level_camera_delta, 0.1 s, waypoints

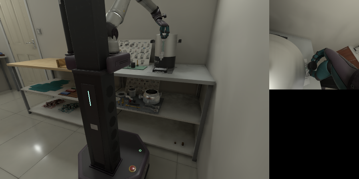R 247 -21 1148, 0 100 1, 55 1 -83, 27, tips 14 26 124, 24 68 125, 6 68 124, -9 41 57, -21 40 52. Base. Camera 1044, -1 37 93, 100 2 0

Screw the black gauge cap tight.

R500500500499534500486t501502499i500499500r500499501l500500501 B500499500
